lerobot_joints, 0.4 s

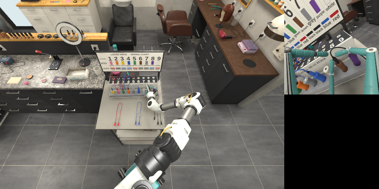R joints 39 79 -92 103 -28 -66 -70, 544 -609 1020, 76 -58 -31, -48 -16 -86, 22, tips 0 -18 167, 15 9 167, -15 8 167. Torso joints 533. Base. Head -42 57. Camera 25 -59 2044, 40 -35 -85, -66 -75 0
{"j1.pos": 38.5, "j2.pos": 79.4, "j3.pos": -92.1, "j4.pos": 102.6, "j5.pos": -27.6, "j6.pos": -66.0, "j7.pos": -69.7, "grip.pos": 13, "thumb_x.pos": 0.0, "thumb_y.pos": -18.0, "thumb_z.pos": 167.2, "index_x.pos": 14.7, "index_y.pos": 8.9, "index_z.pos": 167.2, "middle_x.pos": -14.7, "middle_y.pos": 8.4, "middle_z.pos": 167.0, "t1.pos": 533.3, "forward.pos": 0.0, "left.pos": 0.0, "turn_left.pos": 0.0, "pan.pos": -41.5, "tilt.pos": 57.5}

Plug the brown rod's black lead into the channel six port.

{"j1.pos": 37.5, "j2.pos": 81.1, "j3.pos": -92.4, "j4.pos": 107.2, "j5.pos": -28.1, "j6.pos": -69.2, "j7.pos": -69.9, "grip.pos": 14, "thumb_x.pos": 0.0, "thumb_y.pos": -18.6, "thumb_z.pos": 167.6, "index_x.pos": 16.4, "index_y.pos": 9.1, "index_z.pos": 167.8, "middle_x.pos": -15.8, "middle_y.pos": 9.3, "middle_z.pos": 167.3, "t1.pos": 533.4, "forward.pos": 0.0, "left.pos": -0.1, "turn_left.pos": 0.0, "pan.pos": -41.4, "tilt.pos": 57.5}
